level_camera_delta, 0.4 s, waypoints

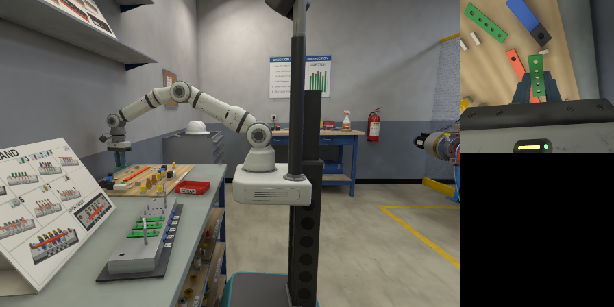R -562 267 1208, 0 100 0, -94 0 34, 21. Base. Camera 347, 0 18 98, 100 2 0

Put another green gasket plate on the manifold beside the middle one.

R582491373500532499489 B500500500
